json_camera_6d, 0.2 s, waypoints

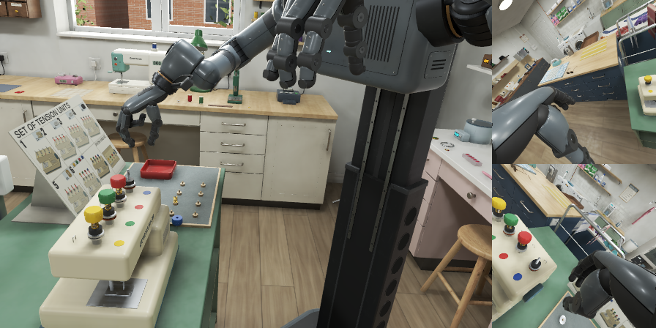R -255 -58 907, -7 92 40, -96 5 -29, 29, tips 17 24 124, 26 70 125, 6 69 125, -13 40 66. L 79 -101 385, -6 92 40, 78 -20 59, 96, tips 17 13 122, 29 -106 123, 6 -107 125, -18 -107 121. Camera 597, 6 -92 -40
{"right": {"position": [-0.255, -0.058, 0.907], "rotation": [0.286, 0.398, -0.871, -0.956, 0.054, -0.289], "gripper": 0.029, "thumb": [0.017, 0.024, 0.124], "index": [0.026, 0.070, 0.125], "middle": [0.006, 0.069, 0.125], "ring": [-0.013, 0.040, 0.066]}, "left": {"position": [0.079, -0.101, 0.385], "rotation": [-0.620, -0.346, 0.705, 0.783, -0.203, 0.589], "gripper": 0.096, "thumb": [0.017, 0.013, 0.122], "index": [0.029, -0.106, 0.123], "middle": [0.006, -0.107, 0.125], "ring": [-0.018, -0.107, 0.121]}}

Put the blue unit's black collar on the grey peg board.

{"right": {"position": [-0.259, -0.052, 0.856], "rotation": [0.287, 0.398, -0.871, -0.955, 0.055, -0.290], "gripper": 0.029, "thumb": [0.017, 0.024, 0.124], "index": [0.025, 0.069, 0.124], "middle": [0.006, 0.069, 0.125], "ring": [-0.013, 0.040, 0.066]}, "left": {"position": [0.079, -0.101, 0.385], "rotation": [-0.619, -0.347, 0.705, 0.783, -0.203, 0.587], "gripper": 0.096, "thumb": [0.017, 0.013, 0.122], "index": [0.029, -0.106, 0.123], "middle": [0.006, -0.107, 0.125], "ring": [-0.018, -0.107, 0.121]}}
